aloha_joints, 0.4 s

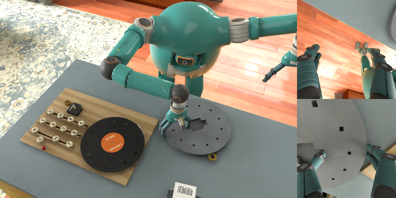R joints 114 51 -75 95 -85 89 -39, 525 -77 24, 0 0 -100, 32 -95 0, 94, tips 0 -59 145, 12 52 147, -12 52 147. L joints 137 111 -82 119 -64 106 -50, 370 378 191, 0 0 -100, 0 -100 0, 126, tips 0 75 145, 12 -74 147, -12 -74 147. Torso joints 372. Base. Camera 1188 -177 986, -66 -2 -75, -2 100 0
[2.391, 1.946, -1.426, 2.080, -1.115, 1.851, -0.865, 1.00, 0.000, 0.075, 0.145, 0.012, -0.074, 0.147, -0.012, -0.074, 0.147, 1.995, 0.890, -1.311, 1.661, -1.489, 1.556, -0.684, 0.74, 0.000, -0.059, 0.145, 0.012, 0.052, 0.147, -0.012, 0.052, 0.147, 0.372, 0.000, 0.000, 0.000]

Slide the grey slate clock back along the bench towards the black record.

[2.391, 1.945, -1.426, 2.080, -1.115, 1.851, -0.866, 1.00, 0.000, 0.075, 0.145, 0.012, -0.074, 0.147, -0.012, -0.074, 0.147, 1.996, 0.890, -1.310, 1.660, -1.488, 1.558, -0.689, 0.65, 0.000, -0.058, 0.145, 0.012, 0.052, 0.147, -0.012, 0.052, 0.147, 0.372, 0.000, 0.000, 0.000]
